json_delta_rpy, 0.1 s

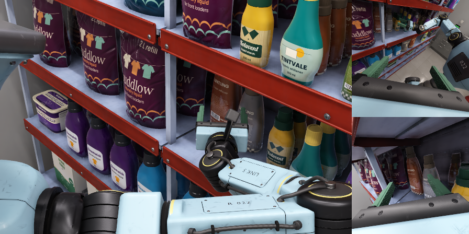R 484 -434 173, 100 -6 4, -6 -100 1, 87. L 445 88 289, -19 -87 -46, -98 16 11, 110. Camera -460 -353 751, 85 3 -53, 3 -100 0

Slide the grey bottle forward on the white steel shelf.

{"right": {"position": {"x": 5.7, "y": -7.7, "z": -7.1}, "rotation": {"roll": -0.1, "pitch": 0.0, "yaw": -3.7}}}
